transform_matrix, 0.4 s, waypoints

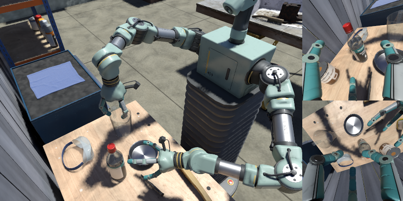R 597 -88 361, -1 0 -100, 79 61 -1, 54, tips 0 -35 147, 30 18 147, -30 18 147. L 601 73 204, 61 -71 -35, -73 -67 10, 142, tips 0 82 147, 71 -41 147, -71 -41 147. Camera 813 483 966, -41 -61 -68, -81 58 -3
right matrix: -0.608 0.794 -0.010 0.597 0.794 0.608 -0.002 -0.088 0.004 -0.009 -1.000 0.361; gripper: 0.054; thumb: 0.000 -0.035 0.147; index: 0.030 0.018 0.147; middle: -0.030 0.018 0.147
left matrix: 0.305 -0.734 0.607 0.601 -0.199 -0.672 -0.713 0.073 0.931 0.097 -0.351 0.204; gripper: 0.142; thumb: 0.000 0.082 0.147; index: 0.071 -0.041 0.147; middle: -0.071 -0.041 0.147

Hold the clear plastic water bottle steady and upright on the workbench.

right matrix: -0.463 0.886 -0.001 0.648 0.886 0.463 -0.003 -0.068 -0.002 -0.003 -1.000 0.307
left matrix: 0.080 -0.817 0.571 0.635 -0.110 -0.577 -0.809 0.046 0.991 0.002 -0.136 0.131
